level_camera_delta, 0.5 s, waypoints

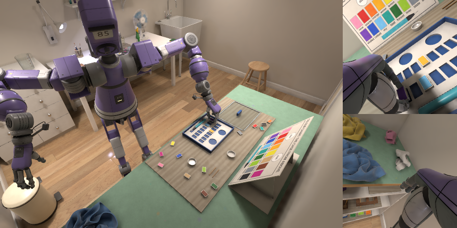R -574 667 421, 0 100 0, 10 0 -100, 96, tips 15 -12 123, 21 106 124, 4 106 125, -13 107 122. L 242 816 890, 1 100 0, -72 0 70, 14, tips 15 -26 124, 15 -67 125, 6 -44 64, -11 -42 57. Base. Camera 854, -2 65 76, 100 3 0

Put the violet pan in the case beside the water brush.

R500500500t500500500i500500500r500500500 L500507499500497500486t501492498i501507499m500500500r500500500 B500500500
